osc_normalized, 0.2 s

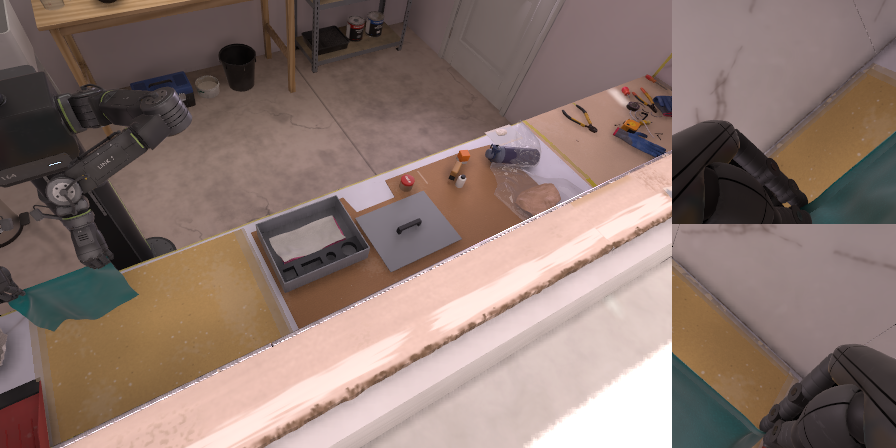R 502 -87 327, 0 3 -100, 100 4 0, 0, tips 12 37 105, 19 41 105, 5 36 105, -11 38 102, -24 40 92. L 502 86 327, 0 -3 -100, -100 3 0, 0, tips 14 -30 106, 19 -42 105, 2 -38 106, -11 -38 102, -24 -40 92. Base. Camera 1178 322 1248, -46 32 -83, 48 87 7

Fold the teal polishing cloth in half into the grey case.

[0.001, -0.010, -0.001, 0.000, 0.000, 0.000, 1.00, 0.000, 0.000, 0.000, 0.000, 0.000, 0.000, 0.000, 0.000, 0.000, 0.000, 0.000, 0.000, 0.000, 0.000, 0.000, 0.001, -0.010, 0.000, 0.000, 0.000, 0.000, 1.00, 0.000, 0.000, 0.000, 0.000, 0.000, 0.000, 0.000, 0.000, 0.000, 0.000, 0.000, 0.000, 0.000, 0.000, 0.000, -0.001, 0.078, 0.000]
